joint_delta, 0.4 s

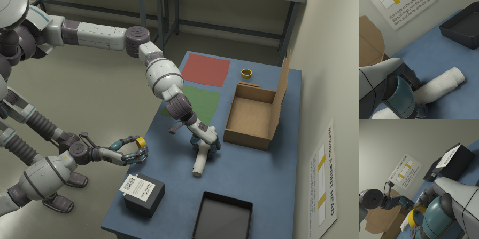R joints 51 49 -50 125 -39 -45 173, 701 -93 918, 63 78 1, 78 -63 0, 49, tips 22 22 153, 30 91 154, 7 93 154. L joints 114 18 -90 69 52 -63 61, 966 -17 871, 2 0 -100, -100 0 -2, 32, tips 21 -29 154, 30 -81 155, 6 -82 155. Torso joints 384. Base. Camera 1096 -807 1939, -20 65 -74, 96 29 0

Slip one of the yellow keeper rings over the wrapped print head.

R500500500501500500500485t500511499i500494500m501493498 L503502502505499496501485t502471492i500519494m500511496 B500500500
